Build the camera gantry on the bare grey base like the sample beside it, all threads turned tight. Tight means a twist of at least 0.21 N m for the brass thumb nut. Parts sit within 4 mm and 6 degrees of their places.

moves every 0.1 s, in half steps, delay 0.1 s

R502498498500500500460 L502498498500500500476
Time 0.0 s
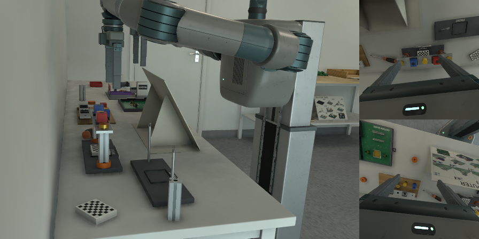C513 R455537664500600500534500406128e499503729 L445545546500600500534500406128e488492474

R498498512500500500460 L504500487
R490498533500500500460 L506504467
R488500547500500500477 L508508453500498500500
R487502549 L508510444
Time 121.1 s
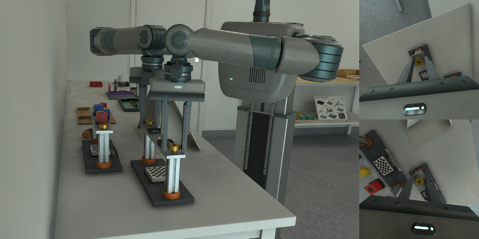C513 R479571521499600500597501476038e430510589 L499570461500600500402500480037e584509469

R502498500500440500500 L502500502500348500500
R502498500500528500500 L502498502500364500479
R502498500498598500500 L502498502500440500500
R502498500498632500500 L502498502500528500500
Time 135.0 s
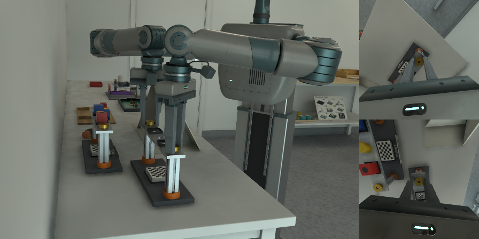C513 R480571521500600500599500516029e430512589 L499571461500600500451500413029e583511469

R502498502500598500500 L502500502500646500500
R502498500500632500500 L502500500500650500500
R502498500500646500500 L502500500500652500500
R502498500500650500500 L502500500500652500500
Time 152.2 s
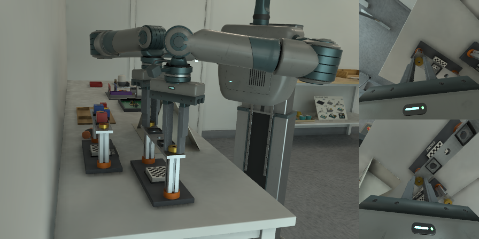C513 R480571520500600500439500421027e430513589 L499571461501600500415500552027e583511469

L502498502500520502500
L502498502500530502500
L502498502500538502500
R502498502500500500500 L502498502500496500500
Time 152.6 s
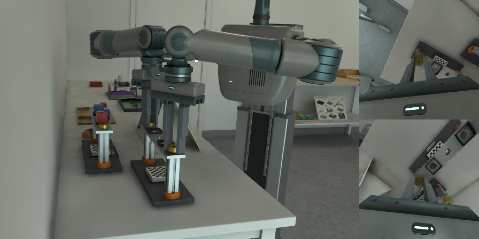C513 R480571520500600500440500420027e430513589 L499571461500600500419500559027e584511469

hold
hold
hold
hold
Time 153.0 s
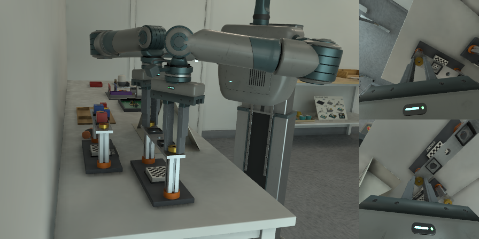C513 R480571520500600500440500420027e430513589 L499571461500600500419500558027e584511469

R502498502500500500517 L502498502500496500517
L502498502500496500500
hold
hold
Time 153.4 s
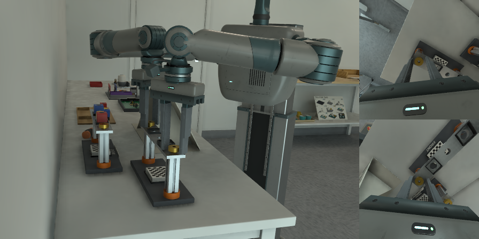C513 R480571521500600500440500420044e430513589 L499571461500600500418500557044e584511469

hold
hold
R502494500 L502494500
R502478500 L502480500
R501460504500500500512 L504462499500500500540
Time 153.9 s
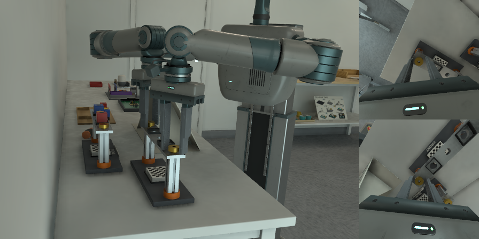C513 R480571520501600500440500420044e430513589 L499571461500600500417500556044e584511469

R495450519 L512446490500502500540
R487450542500502500500 L525440474500504500540
R471462576 L546440447500508500540
R459476607500506500500 L564446426500512500526
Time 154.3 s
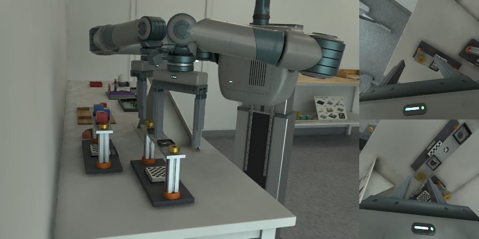C513 R478564524501600500439500421056e430510591 L501563459500600500418500557116e584507468

R450490625500508500500 L577456410500516500500
R448500635500512500500 L582464401500518500500
R447508639502514500500 L585470395500520500500
R445510639502514500500 L588474393500520500500
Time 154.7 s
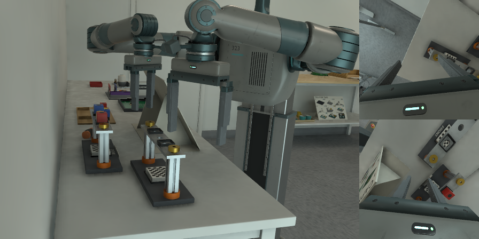C513 R470563543500600499436500423056e423509609 L512557445500600501423500564127e593503466

R445512639502516500500e480508659 L588476393498520500500
R445512641502516500500e492502661 L587478395498518500500
R447512641502518500500 L582486401498516502500
R447512641502518500500 L576496412498514500500
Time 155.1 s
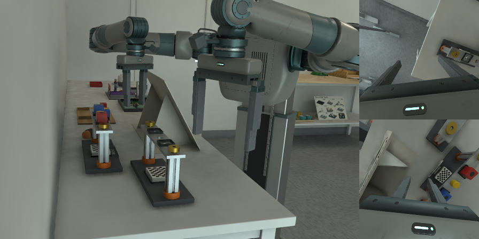C513 R461565564500600499429500429056e419510634 L525553428500600501430500572127e600501464

R447512639502518500500 L558508433
R445512639502516500500 L538516456
R445512639502516500500 L520514477
R445512639500516500500
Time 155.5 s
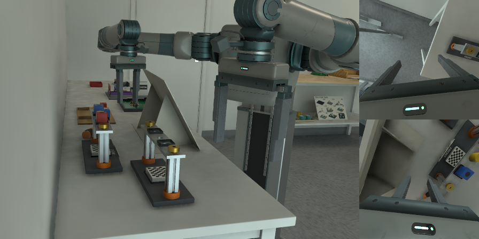C513 R453567583500600499424500435056e422511662 L534554418500600500434500575127e604501463

R447512639500518500500
R447512639500518500500 L504500501
R447512639502518500500
R445510639502518500500
